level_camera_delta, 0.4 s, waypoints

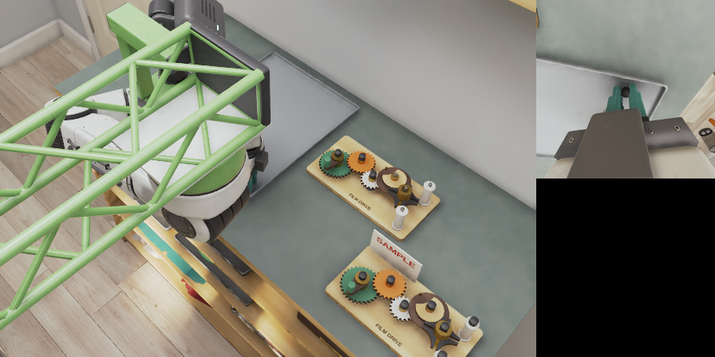R -63 1076 799, 0 100 0, -37 0 -93, 16. Base. Camera 1916, -1 80 60, 100 2 0

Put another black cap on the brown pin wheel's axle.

R501493499500500500484 B500500500
